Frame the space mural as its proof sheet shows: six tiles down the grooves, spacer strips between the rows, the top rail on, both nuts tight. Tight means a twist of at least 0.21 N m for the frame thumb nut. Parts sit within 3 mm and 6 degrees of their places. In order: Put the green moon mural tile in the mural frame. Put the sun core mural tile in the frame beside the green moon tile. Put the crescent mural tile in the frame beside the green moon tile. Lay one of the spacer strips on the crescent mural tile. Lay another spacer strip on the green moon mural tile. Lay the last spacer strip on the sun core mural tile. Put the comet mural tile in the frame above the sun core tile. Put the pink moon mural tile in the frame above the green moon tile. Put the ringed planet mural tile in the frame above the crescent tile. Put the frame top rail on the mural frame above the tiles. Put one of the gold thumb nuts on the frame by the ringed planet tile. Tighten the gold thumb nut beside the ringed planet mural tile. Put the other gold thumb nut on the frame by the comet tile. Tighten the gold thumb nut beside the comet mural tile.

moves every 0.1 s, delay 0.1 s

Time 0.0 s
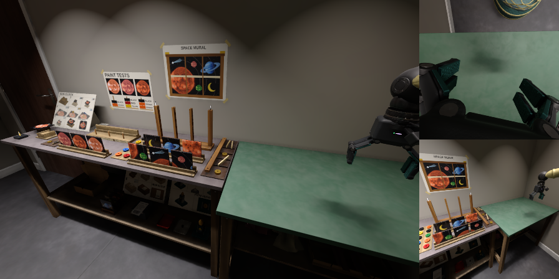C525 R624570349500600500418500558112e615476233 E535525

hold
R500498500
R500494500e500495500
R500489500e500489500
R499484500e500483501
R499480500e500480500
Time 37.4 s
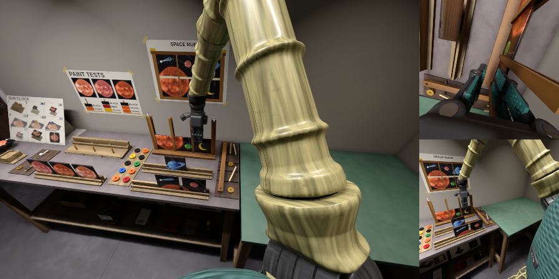C537 R485629423497600501513500599022e515482349 E462537

R508506470499493500500
R514508479499487500500
R519510484499483500500
R521511486500482499500
R522511487500482499500e525501507
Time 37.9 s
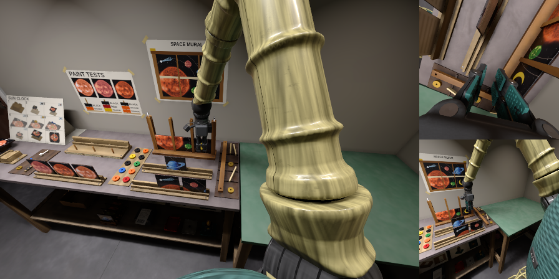C537 R494634408498600500488500599022e522477344 E462537

R523512487500482499500e527502508
R524512488500482500500e524502507
R524512488500482500500e522502506
R523512487500482499500e521503505
R522511487500482499500
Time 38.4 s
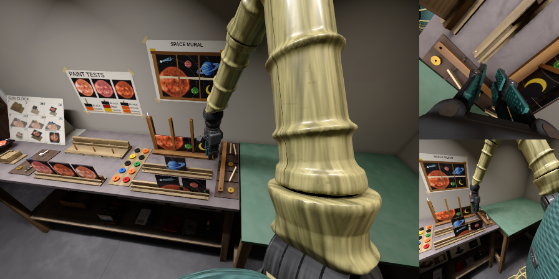C537 R507640401498600500455500589022e536478348 E462537

R523511487500482499500
R523512487500483499500
R523512488500483500500
R523512487500482500500
R524512487500482499503
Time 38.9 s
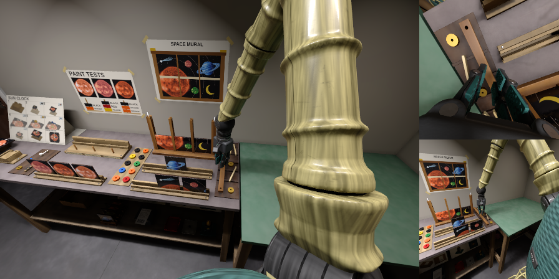C537 R520647395499600499428500569022e547480351 E462537

R523512487500482499500
R522511488500483499500
R521511488500484500500
R516508491500488500500
hold
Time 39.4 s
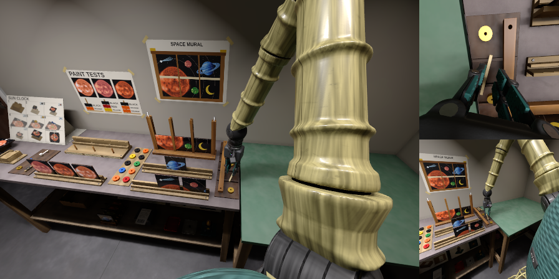C537 R531653388499600499410500544025e555483352 E462537

R500500499500499499500
hold
hold
R501507501501500500500
R501513502501499499500
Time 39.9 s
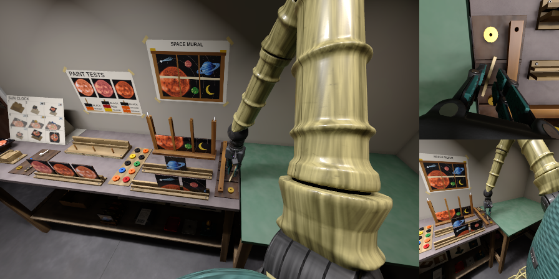C537 R531654389500600500410500543025e553483354 E462537

R500513501501499499500
R500511500e493507508
R501509499e496507508
R500508500e495506506
R499505500e496504504
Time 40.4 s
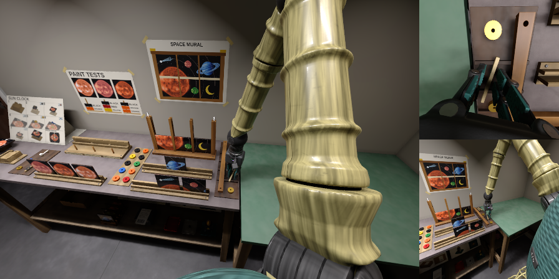C537 R532661389501600501409501542025e549488358 E462537

Re499501501
hold
R500500500501500500475
hold
R499500500500500500500
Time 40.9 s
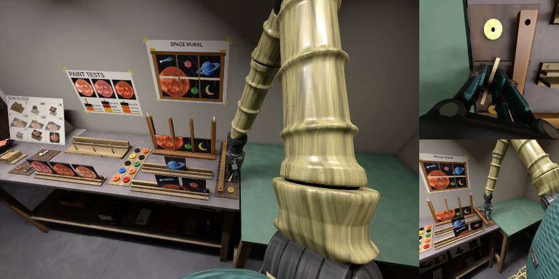C537 R532661389501600501409500542006e548488358 E462537

hold
R500497499
R500483499500501500500
R499468500500504500500
R498457500500510500500e520473468
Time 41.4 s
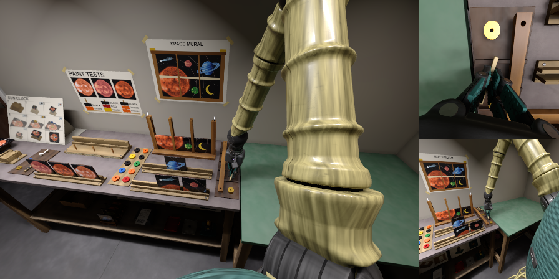C537 R532656389501600501410500544006e550485355 E462537

R495454502500516500500e516473466
R488459508500518500500
R481465514499518500500
R475470519499518500500
R471471523500519500500
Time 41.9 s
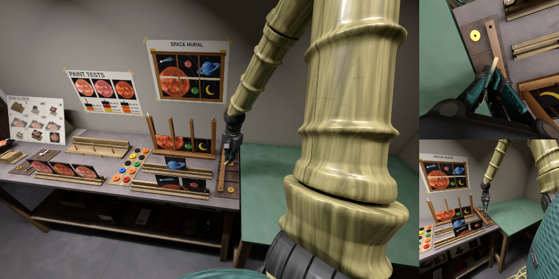C537 R524633395501600501430500571006e552472339 E462537

R469471523500519500500e481493492
R468471523500518501500
R469471523500518501500
R469471524501519501500
R468471524501519500500
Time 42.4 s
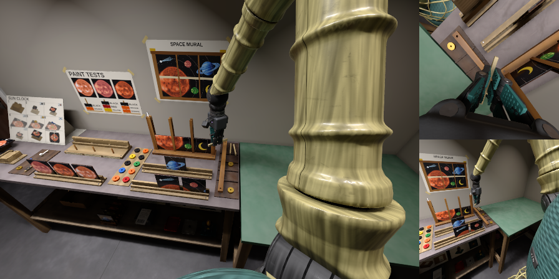C537 R507617408501600501459500591006e539468334 E462537

R467471523500519500500e473499495
R469472524500518501500e475500497
R473474526500518501500e474502499
R478478530500519501500e475506504
R483483533501519500500e478509508
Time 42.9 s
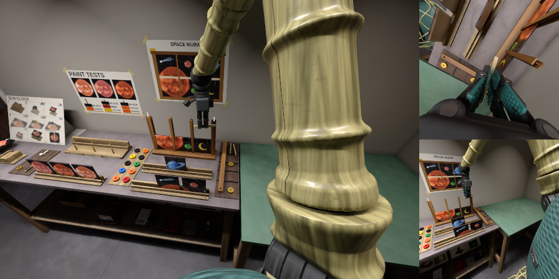C537 R492603420500600500490500600006e526468333 E462537

R492491534501516500500e483512513
R499497531501513501500
R501499518500508501500
hold
R500499499
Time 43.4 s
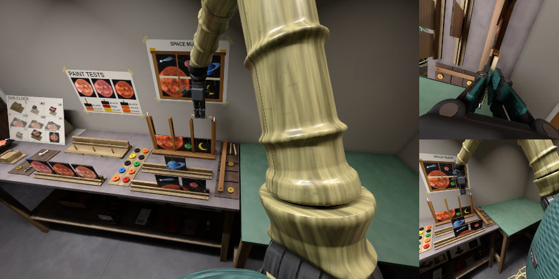C537 R489600435500600500514500599006e518474339 E462537

hold
R500501500
R501506500500501498500
R501510499500501497500
R500511498
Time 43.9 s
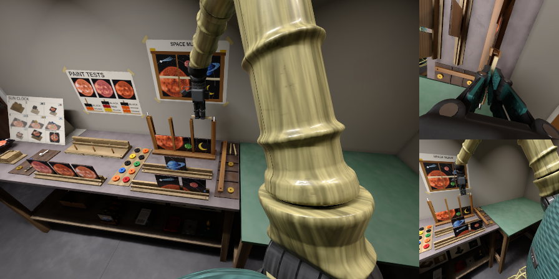C537 R489602434502600500515499599006e516475339 E462537

R500513499500500499500
R501519500
R500527500
R500537500
R500542499e496517519
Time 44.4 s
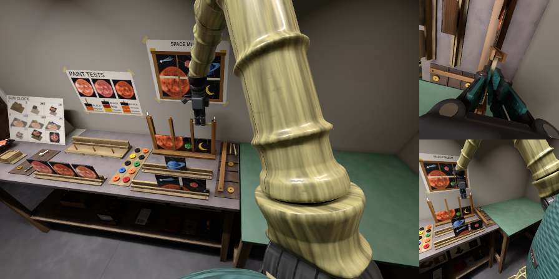C537 R489613435503600500515499599006e513478343 E462537

R500541499e497517519
R500536499e496516517
R500527499e496513513
R500517499501500500500e497509508
R500508499
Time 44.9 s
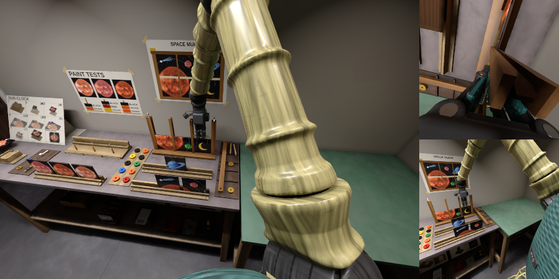C537 R490632434503600500515500599006e511487352 E462537

hold
hold
R500499500500500500516
hold
hold
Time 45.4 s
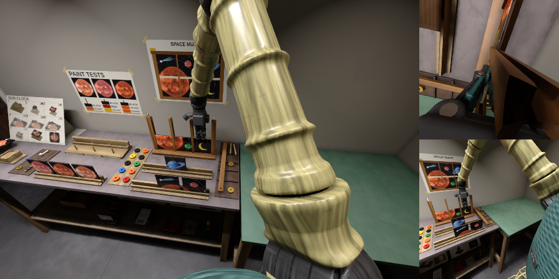C537 R490633434503600501515499599022e510488353 E462537

hold
R499497499
R499486494
R498476486
R495479469
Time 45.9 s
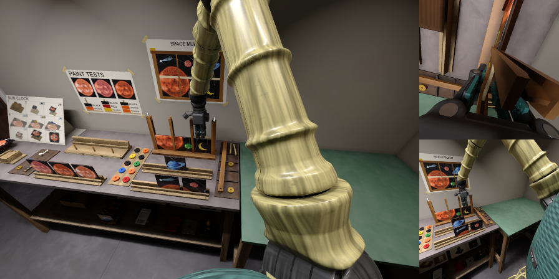C537 R489628431503600501515499599022e511484349 E462537

R494490455
R500497457499497500500
R510499467499494500500e515485486
R522500479499489501500
R531500488498484501500
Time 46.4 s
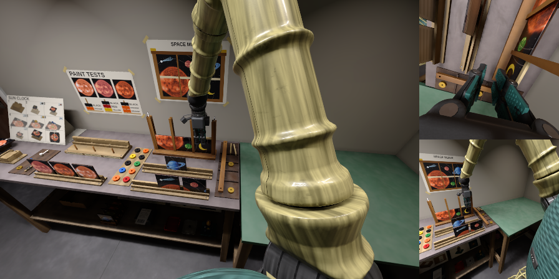C537 R491625414503600501508499600022e512475339 E462537

R535500492498482501500
R536500493498481501500
R537500494499481501500
R537500494499482500500
R537500494499482500500e543499501
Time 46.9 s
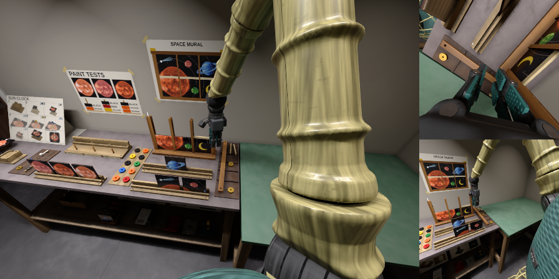C537 R513625409500600499471501596022e539472340 E462537

R536500494499482500500
R536501495499482501500
R534502497498482501500
R529504503498482500500
R524506509499482500500
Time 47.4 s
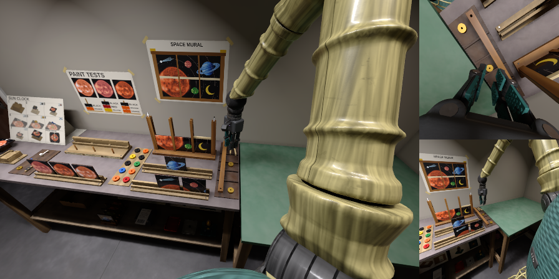C537 R530626407499600497442502582022e559473340 E462537

R518509516499482500500e529517512
R514512521499482500500
R509515527499482501500
R506516531499482501500
R505517532499482501500
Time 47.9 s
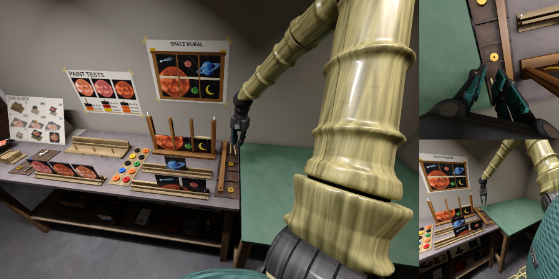C537 R539632419499600494418503556022e574483348 E462537

R505517531500482501500
R504518530500482501500e514531523
R503518528500482501500e513531522
R503521523500482501500e510529520
R503523517500482501500e507528518
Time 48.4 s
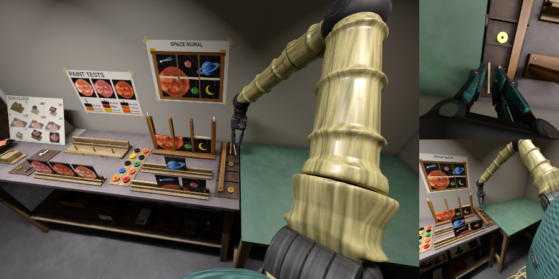C537 R541644436500600491402502521022e583504363 E462537

R502526510499484501500e506526515
R500525504500486501500e504522513
R500516501501491500500e502512507
hold
hold
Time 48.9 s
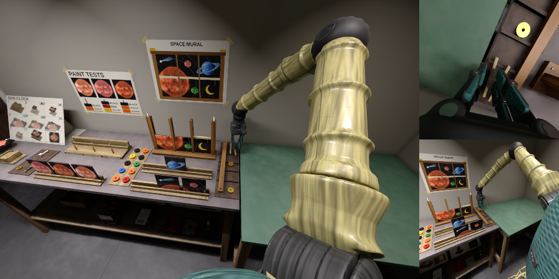C537 R542654439501600490400501500022e585513369 E462537

hold
hold
hold
R497508499499501501491
R495515498499502501500
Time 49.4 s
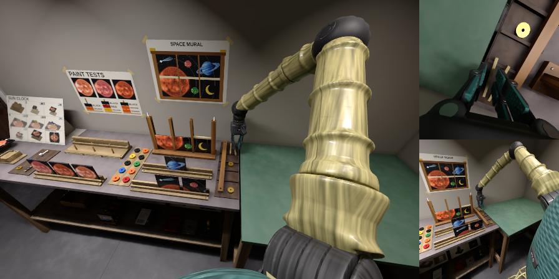C537 R542655439500600490400500501018e585514370 E462537

R496516498500501501500
R498513498
R500507498
hold
hold
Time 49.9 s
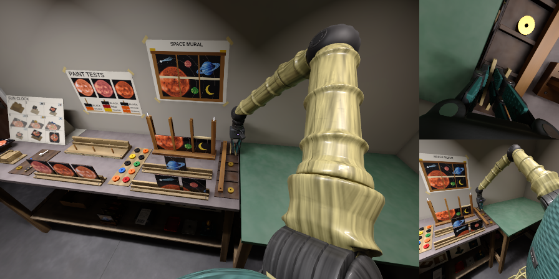C537 R541661439499599490400499502013e584517372 E462537

R499499499500500500487
hold
hold
R500499500
R500496500
R500482501500502500500
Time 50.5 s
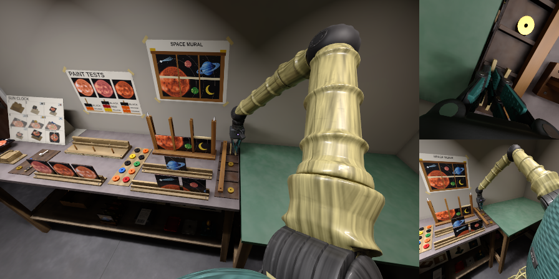C537 R541661439499599490400499502006e584517372 E462537

R499466503500504500500e504483488
R499452504500510499500e503475483
R499447504501516498500e498470481
R499445504501518499500
R499444505500518499500
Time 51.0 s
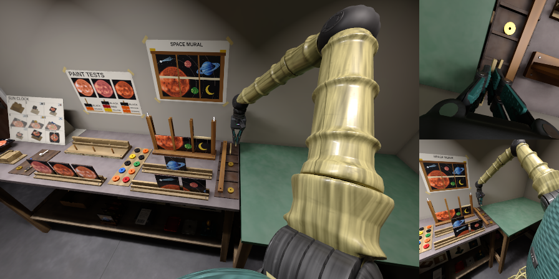C537 R541639441498600492402500520006e585503362 E462537

R500445505500519499500e492471479
R499445505500519498500e491473479
R497446504500518498500e488474480
R492450504500519499500e483475482
R480460502501519499500e476478487
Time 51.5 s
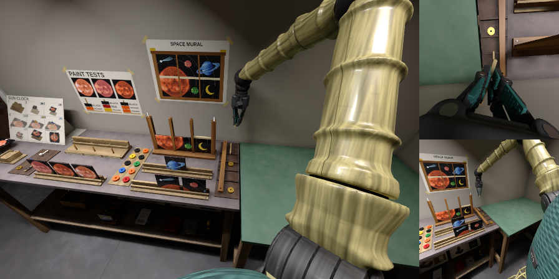C537 R540609444498600493415502553006e578488351 E462537

R468471500501519499500
R457482498501519499500
R449489496501518499500
R446493495501518499500e453490499
R445493496501518499500e455493499
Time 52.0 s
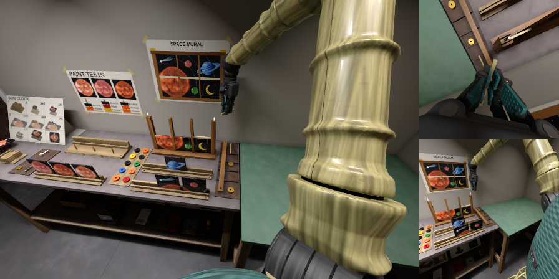C537 R519597443498600496440502580006e556479348 E462537

R446493496501518500500
R445493495501518500500
R445493495501519499500
R445493495501519499500
R446493495501518500500e455501493
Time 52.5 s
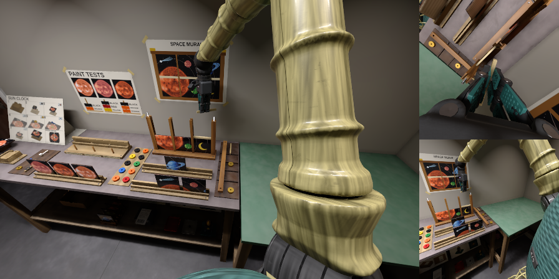C537 R488594441499600498471501596006e527476345 E462537

R447494495501518500500e457503493
R452498497501518500500e457505493
R458505497501518499500e460507494
R470515497501516499500e467509498
R484521499501513500500
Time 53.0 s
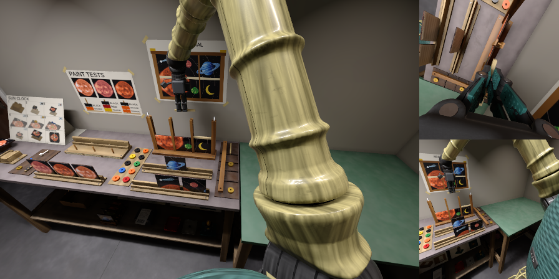C537 R462594439500600500506500600006e505480342 E462537

R494515500
R499505500
hold
R500499499500501500500
hold
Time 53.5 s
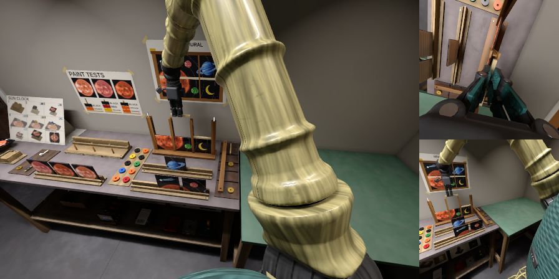C537 R459600439500600501514499599006e502482343 E462537

hold
hold
hold
R500505499500499500500
R500511499500499499500
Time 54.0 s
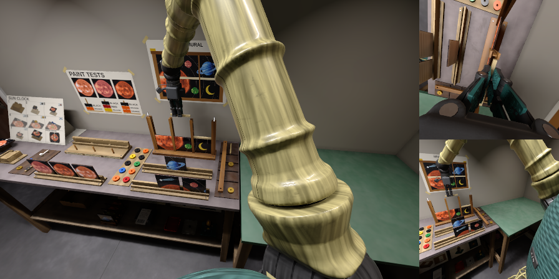C537 R459600439500600500515500599006e502482343 E462537

R500512500
R500512500
R500519499
R500528499
R500537500
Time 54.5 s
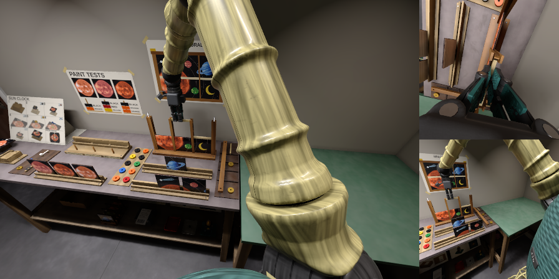C537 R459611439501600500514499599006e499486346 E462537

R500542500
R500540499e497518516
R500535499
R500526500
R500518499
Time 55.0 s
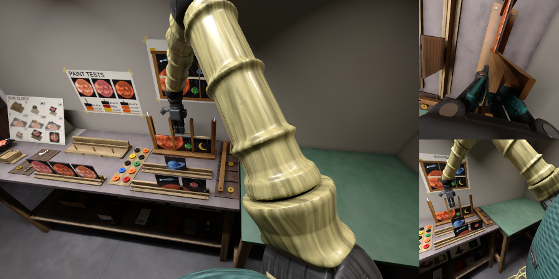C537 R459630439501600500514500599006e496495354 E462537

R500508499
hold
hold
R500499499500500500515
hold
